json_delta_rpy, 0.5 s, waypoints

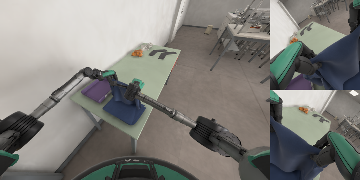R 517 6 1014, 33 6 -94, 90 -34 29, 3, tips 14 33 124, 21 50 125, 3 52 125, -12 44 120, -27 78 110. L 596 142 1008, 11 -30 -95, -76 59 -28, 2, tips 21 -34 124, 22 -53 127, 2 -48 124, -11 -44 120, -27 -49 109. Base. Head 0 46. Camera 86 0 1458, 69 0 -73, 0 -100 0

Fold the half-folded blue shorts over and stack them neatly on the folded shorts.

{"right": {"position": {"x": 23.7, "y": -17.1, "z": 7.2}, "rotation": {"roll": -1.4, "pitch": -2.5, "yaw": -0.9}, "grip": 0.00, "thumb": {"thumb_x": 7.0, "thumb_y": 41.6, "thumb_z": -22.0}, "index": {"index_x": -3.6, "index_y": -25.7, "index_z": -14.3}, "middle": {"middle_x": 2.6, "middle_y": -10.7, "middle_z": -6.3}, "ring": {"ring_x": 0.4, "ring_y": -1.7, "ring_z": -1.1}, "little": {"little_x": 0.1, "little_y": -0.1, "little_z": 0.0}}, "left": {"position": {"x": 25.7, "y": -10.8, "z": 7.8}, "rotation": {"roll": -1.6, "pitch": -2.6, "yaw": 1.4}, "grip": 0.00, "thumb": {"thumb_x": -0.1, "thumb_y": -42.2, "thumb_z": -24.0}, "index": {"index_x": -4.3, "index_y": 29.6, "index_z": -15.1}, "middle": {"middle_x": 2.8, "middle_y": 9.0, "middle_z": -5.0}, "ring": {"ring_x": 0.1, "ring_y": 1.0, "ring_z": -1.4}, "little": {"little_x": -0.3, "little_y": -0.1, "little_z": -0.1}}, "base": {"forward": 0.0, "left": 0.1, "turn_left": 0.0}, "head": {"pan": 0.1, "tilt": 0.0}}
